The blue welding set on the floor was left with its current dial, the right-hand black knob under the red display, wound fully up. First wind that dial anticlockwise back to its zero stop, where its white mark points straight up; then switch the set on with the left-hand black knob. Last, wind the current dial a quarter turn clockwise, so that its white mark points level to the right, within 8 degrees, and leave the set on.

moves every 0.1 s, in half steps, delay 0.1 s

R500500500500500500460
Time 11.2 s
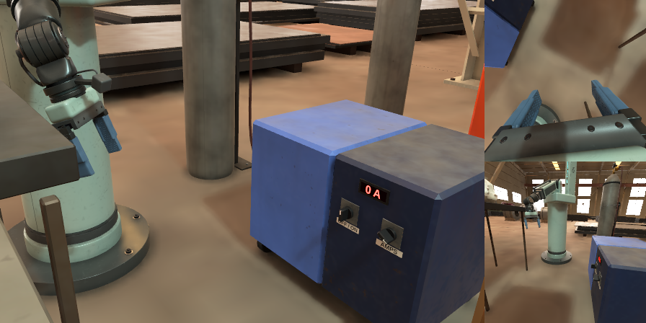C523 R438585444534594499477507403094e409519464

R514502500499498497460
R537504503497494493460
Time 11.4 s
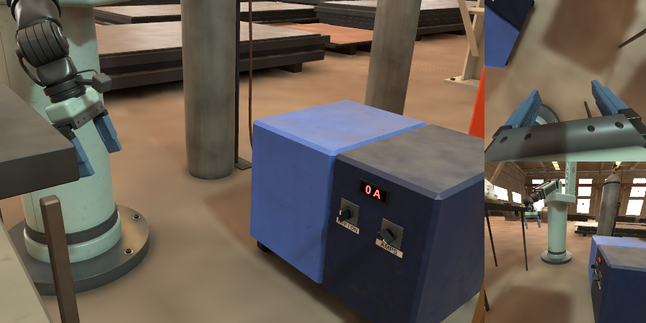C523 R438585444534594499478507403094e409519464

R563508504493488488500
R588512506491482484500
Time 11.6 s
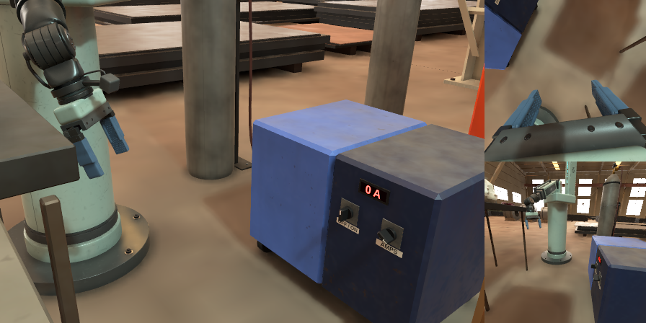C523 R443586444537593498481506402089e411520464

R602514506492480483460
R604516507492480483460
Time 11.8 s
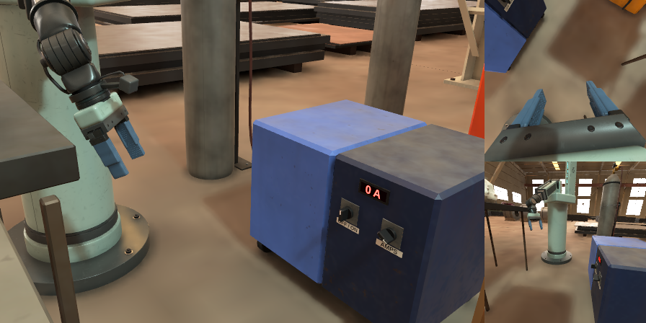C523 R454588445542591498488503401071e416523465

R604518510494480484460
R604518510496480485460
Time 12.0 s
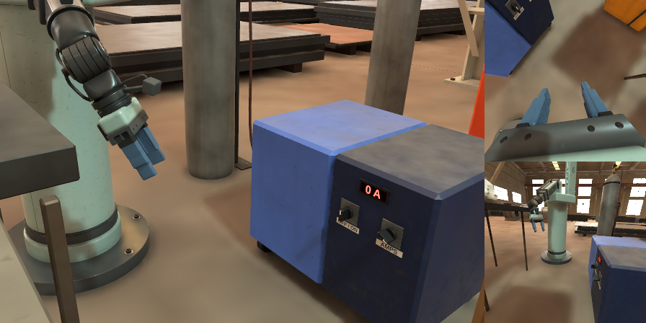C523 R465589446548588499496501400053e424526464

R603518509497480486460
R600520510497480486460
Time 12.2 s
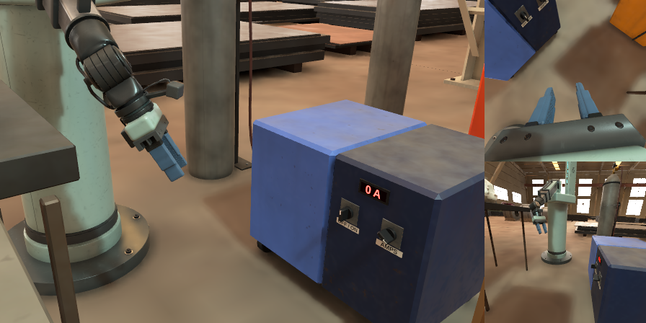C523 R477591447552585501503500400035e431529463

R603522509496480488500
R603522509498480489500
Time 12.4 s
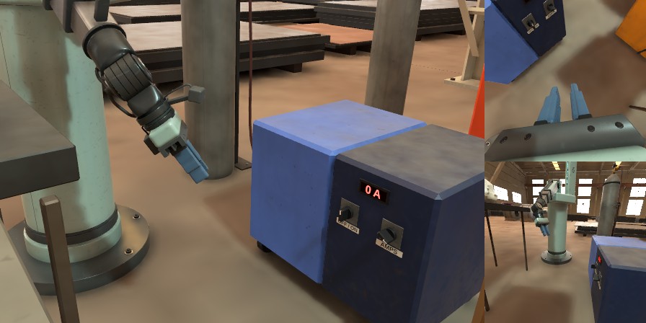C523 R487594448556583504511498401017e439533462

R601522511498480489500
R597524510498482492500
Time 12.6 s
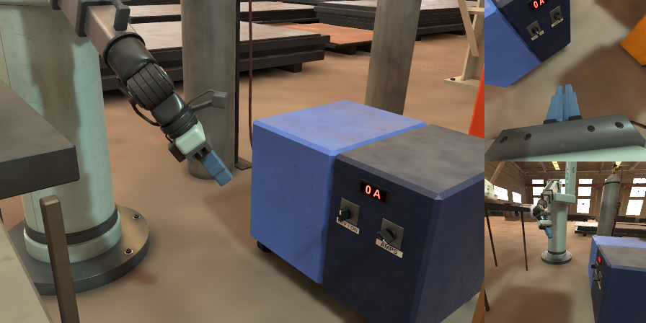C523 R499596448558581508518496402000e448537460

R597526510497482493500
R597526510497480493500
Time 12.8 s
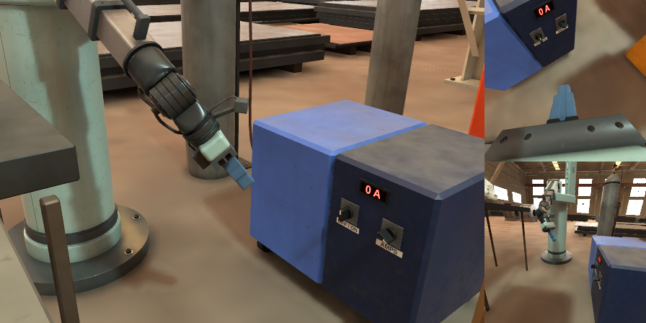C523 R510599450560579511525495403000e457540459

R597526510497480493500
R595528509499480494500
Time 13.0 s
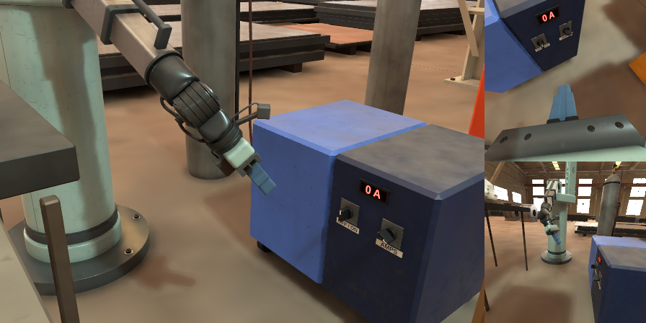C523 R521602451561578515532493406000e467544457

R595530509499480494500
R597530510498480496500
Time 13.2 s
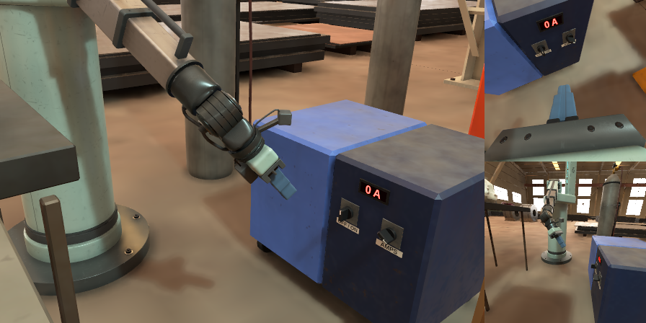C523 R531605452561577519539492408000e477548455

R593530510498482496500
R595532509496482495500
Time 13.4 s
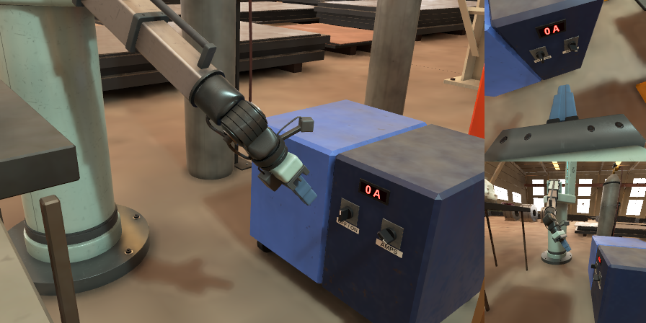C523 R542608453560577523546490412000e487552454

R595532509495482497500
R586530508497484498500
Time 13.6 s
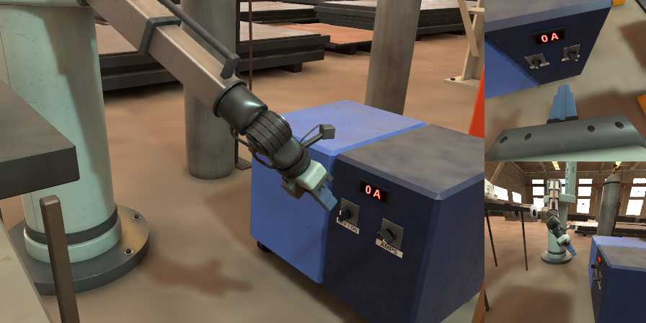C523 R553612454560576526552488415000e498556452

R570524507498486499500
R548518504498490499500
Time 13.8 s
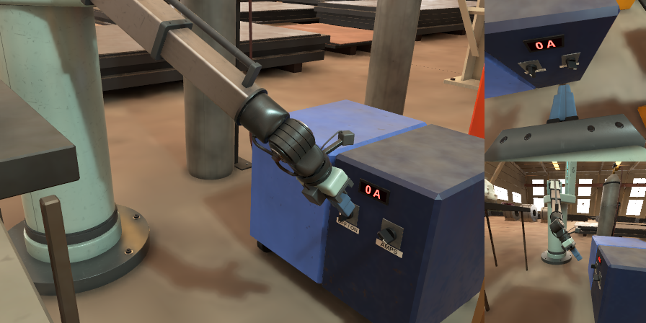C523 R562615454558576529557487419000e508559451

R525510502
hold
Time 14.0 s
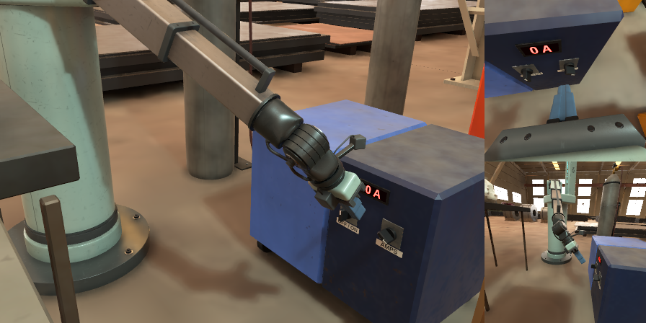C523 R566617455558576530559486421000e514561450

hold
hold
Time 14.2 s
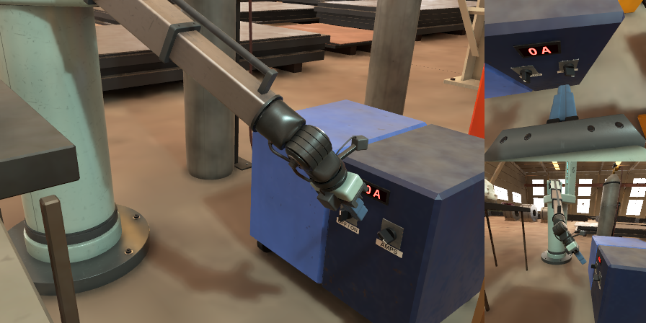C523 R567617455558576530559486421000e515562450

R500500500
R502502501499500502500
R508506506496500507500
